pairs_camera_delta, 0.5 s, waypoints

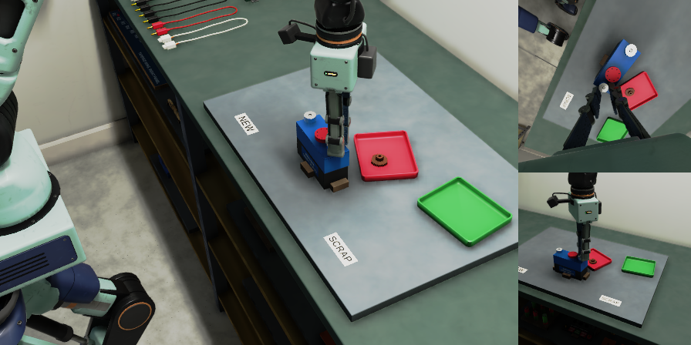R 124 -53 1014, 8 74 67, 31 -66 69, 20. Base. Camera 761, -7 -74 -67

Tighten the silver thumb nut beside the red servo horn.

position x=-2 y=+1 z=-1 rotation rx=+1.7 ry=+16.9 rz=+15.1 grip=-6 | base forward=+0 left=+0 turn_left=+0.0
